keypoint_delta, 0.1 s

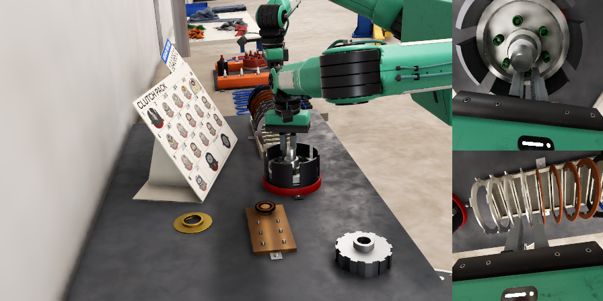R 119 403 1437, 1 100 -1, -4 1 100, 16. L 131 524 1182, 0 100 0, -96 0 29, 11. Camera 1450, -3 39 92, 100 7 0

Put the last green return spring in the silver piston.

R500500500500500499500500499 L499500499491500503512500497
